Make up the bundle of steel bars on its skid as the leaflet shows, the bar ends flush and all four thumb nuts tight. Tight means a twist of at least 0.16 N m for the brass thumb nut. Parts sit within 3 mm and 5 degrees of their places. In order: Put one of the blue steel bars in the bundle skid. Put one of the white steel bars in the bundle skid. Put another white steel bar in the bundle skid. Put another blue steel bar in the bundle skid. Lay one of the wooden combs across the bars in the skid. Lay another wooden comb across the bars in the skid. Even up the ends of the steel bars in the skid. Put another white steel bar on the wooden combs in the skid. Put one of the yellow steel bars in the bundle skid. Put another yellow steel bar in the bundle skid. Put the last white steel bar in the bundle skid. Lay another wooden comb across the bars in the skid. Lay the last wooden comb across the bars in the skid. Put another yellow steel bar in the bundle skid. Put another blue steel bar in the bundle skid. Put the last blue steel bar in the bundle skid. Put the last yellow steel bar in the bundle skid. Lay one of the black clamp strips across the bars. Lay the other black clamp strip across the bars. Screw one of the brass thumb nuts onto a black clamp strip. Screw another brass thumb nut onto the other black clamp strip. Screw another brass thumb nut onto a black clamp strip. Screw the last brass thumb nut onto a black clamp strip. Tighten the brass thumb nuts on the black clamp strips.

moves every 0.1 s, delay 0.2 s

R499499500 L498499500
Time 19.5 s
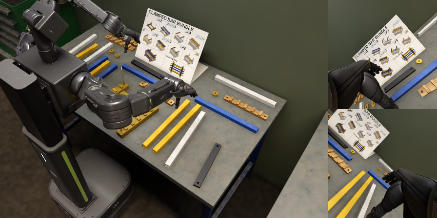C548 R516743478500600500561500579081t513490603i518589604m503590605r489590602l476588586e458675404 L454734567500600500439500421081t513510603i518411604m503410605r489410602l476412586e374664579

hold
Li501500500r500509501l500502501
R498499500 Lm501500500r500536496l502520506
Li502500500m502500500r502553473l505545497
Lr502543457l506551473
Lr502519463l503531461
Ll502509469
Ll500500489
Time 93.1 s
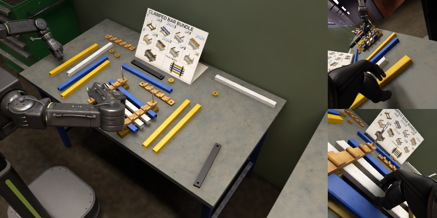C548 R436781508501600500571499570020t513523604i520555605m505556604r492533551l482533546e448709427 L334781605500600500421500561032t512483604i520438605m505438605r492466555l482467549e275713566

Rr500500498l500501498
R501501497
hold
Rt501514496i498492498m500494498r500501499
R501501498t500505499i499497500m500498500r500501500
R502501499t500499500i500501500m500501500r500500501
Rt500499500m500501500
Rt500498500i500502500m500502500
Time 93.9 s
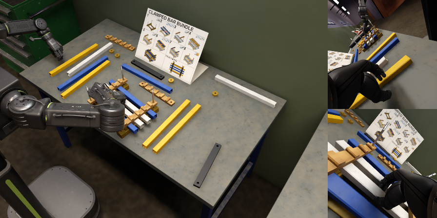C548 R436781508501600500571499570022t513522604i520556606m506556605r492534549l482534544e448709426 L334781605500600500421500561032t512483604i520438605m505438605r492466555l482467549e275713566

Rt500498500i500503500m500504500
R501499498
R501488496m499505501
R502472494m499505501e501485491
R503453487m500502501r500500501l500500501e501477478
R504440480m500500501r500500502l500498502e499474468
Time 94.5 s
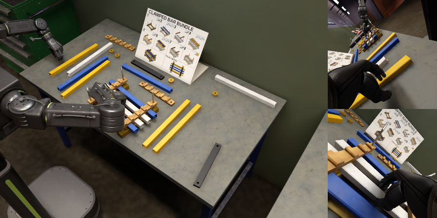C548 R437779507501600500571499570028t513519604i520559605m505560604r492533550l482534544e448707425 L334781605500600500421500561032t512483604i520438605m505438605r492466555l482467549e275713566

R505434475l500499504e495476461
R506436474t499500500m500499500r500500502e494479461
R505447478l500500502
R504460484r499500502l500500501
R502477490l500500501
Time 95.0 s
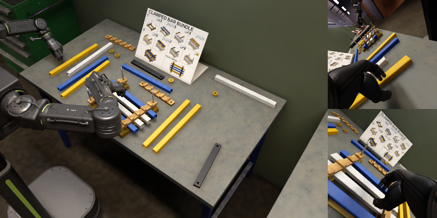C548 R439754499501600501571499570029t513519604i520560605m505560605r492533552l482533548e446697409 L334781605500600500421500561032t512483604i520438605m505438605r492466555l482467549e275713566

R500489495r500500502l500500501
Rl500500501
Rl500500501
Rr500501501
R499501500
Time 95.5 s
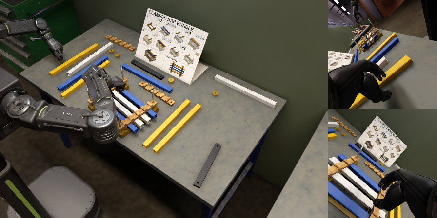C548 R439746496501600500571500570028t512519604i520560605m505560605r492533555l482533549e445696406 L334781605500600500421500561032t512483604i520438605m505438605r492466555l482467549e275713566

R498510503
R497521508
R495536515
R493548520
R492553522e506515538
R492551521e504516536
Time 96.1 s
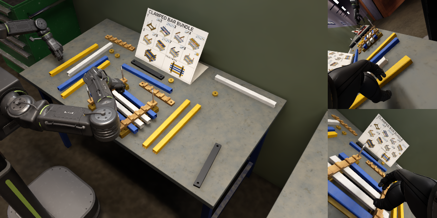C548 R438754499501600500571500570028t512519604i520560605m505560605r492534555l482533550e447699413 L334781605500600501421500561032t512483604i520438605m505438605r492466555l482467549e275713566

R493541517501500500500e502515530
R495531512e501513521
R497518506e500508513
R498508502
hold
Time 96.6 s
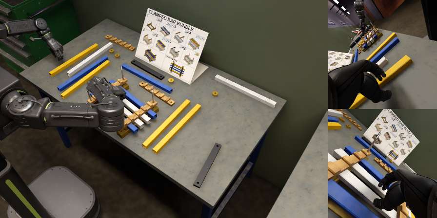C548 R436773508500600500571500570028t512519604i520560605m505560605r492534555l482533550e448705425 L334781605500600500421500561032t512483604i520438605m505438605r492466555l482467549e275713566

hold
hold
R500505499
R499510499500500501500
R499514499
R499514499
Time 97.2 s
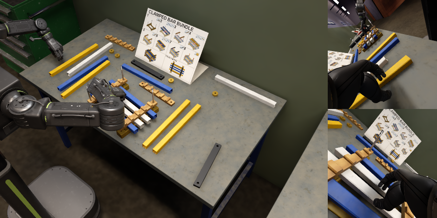C548 R436776508500600500571500570028t512519604i520560605m505560605r492534555l482533550e448706426 L334781605500600500421500561032t512483604i520438605m505438605r492466555l482467549e275713566

R499512499
R500509499t500503500i500497500m500497500
Rt500505500i500495500m500495500
R500503499t500505500i500495500m500495500
Rt500505500i499499500m500501500
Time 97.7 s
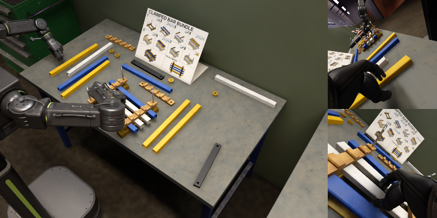C548 R436781508499600500571500570025t512520604i520558605m505558605r492534555l482533550e448708427 L334781605500600500421500561032t512483604i520438605m505438605r492466555l482467549e275713566

Rt501504499i499497499m500498499
Rt501512497i499493498m500494498r500500498l501500499
Rt502518494i499489497m500490497l501500498
Rt502518494r500500497
Rt502519494i498489497m499490497l501500498
R500501498r500500498l500500498
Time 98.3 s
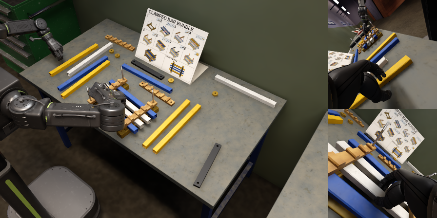C548 R436781508500600500571500570020t513523604i520556605m506556605r492534553l482533548e448708427 L334781605500600500421500561032t512483604i520438605m505438605r492466555l482467549e275713566

R501501498r500500498
R502501497r500500498l500500498
R502501496
Rm500491497r500500498l500501498
hold
hold
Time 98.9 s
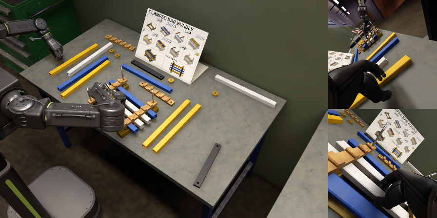C548 R436781508500600500571500570020t513523604i520556605m505556605r492534550l482533545e448708426 L334781605500600500421500561032t512483604i520438605m505438605r492466555l482467549e275713566

Ri499490497r499501498l500501499
R501501498t501515496i499492498m500493498r500501499
R502501498t500505499i500497499m500498499r500500501
Rt500499500i500501500m500501500r500499501l500499501
Rt500499500i500501500
Rt500499500i499502500m500502500
Rt500498500i499503500m500503500
R501499498499499500500t499497500m500504500
R504491495500496500500i500502500m499505501
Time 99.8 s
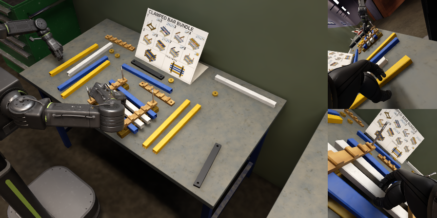C548 R436781507500600500571500570025t513520605i519558605m506557605r492534549l482534544e448708426 L334781605500600500421500561032t512483604i520438605m505438605r492466555l482467549e275713566

R507482491500493500500t500498500m499506501
R513479484500486500500t500498500i500502500r500500503l500500501
R519482477500480500500m500501500l501499503
R524486470500474501500i501501500r500499503
R527488466500471501500r500500502l500500501
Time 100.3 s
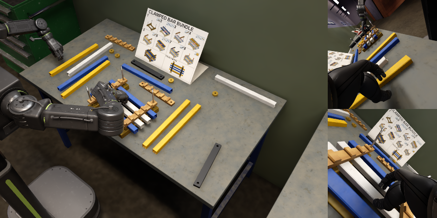C548 R441775503500600499560500580032t513517605i519561605m505563605r492534551l482533545e447704416 L334781605500600500421500561032t512483604i520438605m505438605r492466555l482467549e275713566

R529489464500469501500r500500502l500500501
R530490465500468500500r500500502l500500501
R530492465501468500500
R530495465501468500500r500500501l500500501
R530499465501468500500r500501501l500500501
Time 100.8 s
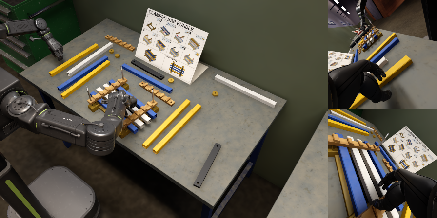C548 R453771488499600499518501598033t513517605i520562605m505563605r492533554l482533548e441702395 L334781605500600500421500561032t512483604i520438605m505438605r492466555l482467549e275713566

R529503465500468500500l500500501
R528508466501468500500l500500502
R528512466501468500500
R527516467501469500500
R525516470500471500500e510501521
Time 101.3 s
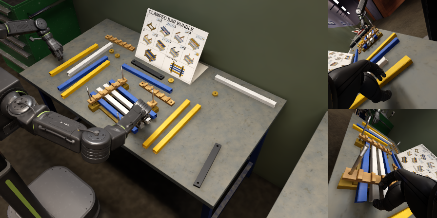C548 R466773472500600499471501596033t513517605i520562605m505563605r492534555l482533550e440703392 L334781605500600500421500561032t512483604i520438605m505438605r492466555l482467549e275713566

R520513475500476500500e510501522
R514509482500482500500
R508505490
hold
hold
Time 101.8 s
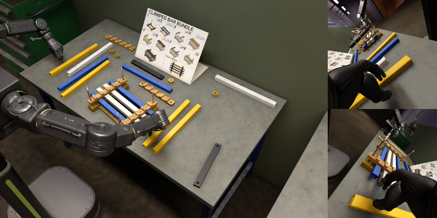C548 R475779462499600500441500581033t513517605i520562605m505563605r492534555l482533550e443704399 L334781605500600500421500561032t512483604i520438605m505438605r492466555l482467549e275713566

R499499499500499499500
hold
hold
L499499499
R499494499e501494502 L499494499e502496500
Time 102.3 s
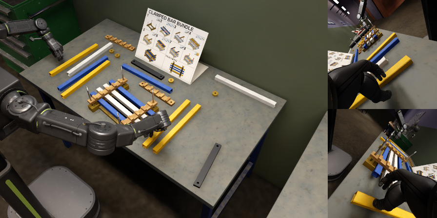C548 R475779462500600500440500580033t513517605i520562605m505563605r492534555l482533550e443704399 L334781605500600500421500561032t512483604i520438605m505438605r492466555l482467549e275713566

R499486499e501486502 L499486499e502488500
R499479500e501479502 L499479499e502480500
R499477500e501477503 L499477499e503478501
R499481500e501481503 L499481499e503482501
R499488499
hold
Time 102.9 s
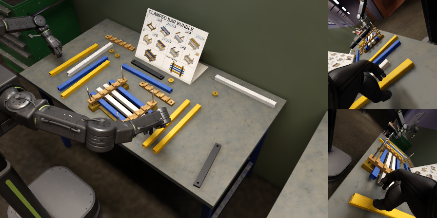C548 R475772462500600500440500580033t513517605i520562605m505563605r492534555l482533550e443696399 L334774605500600501421500561032t512483604i520438605m505438605r492466555l482467549e275706566

hold
hold
B501500500
B507497500
B517492501
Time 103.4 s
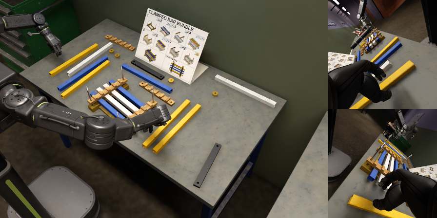C548 R475770462500600500440500580033t513517605i520562605m505563605r492534555l482533550e443695399 L334772605500600500421500561032t512483604i520438605m505438605r492466555l482467549e275705566

R501501501 B528486501
B538481501
B545478501
B549477502
B550476502
